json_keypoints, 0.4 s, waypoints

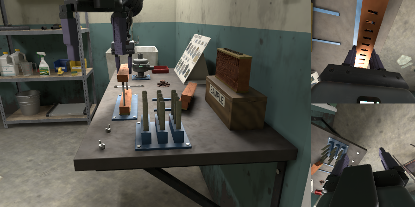R 463 1 315, 0 0 -100, 0 -100 0, 94. L 39 365 162, 0 0 -100, -64 -77 0, 39. Base. Camera 903 -254 374, -69 64 -33, 68 73 -2
{"right": {"points": [463.3, 1.5, 434.6, 463.3, 58.5, 314.6, 463.3, -55.5, 314.6]}, "left": {"points": [39.0, 365.8, 282.1, 20.5, 342.6, 162.1, 58.1, 388.3, 162.1]}, "base": [0.0, 0.0, 0.000]}

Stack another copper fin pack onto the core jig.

{"right": {"points": [463.1, 1.5, 434.3, 463.1, 58.5, 314.3, 463.1, -55.5, 314.3]}, "left": {"points": [36.2, 363.6, 239.3, 21.7, 345.8, 119.0, 53.1, 383.8, 119.7]}, "base": [0.0, -0.1, 0.000]}
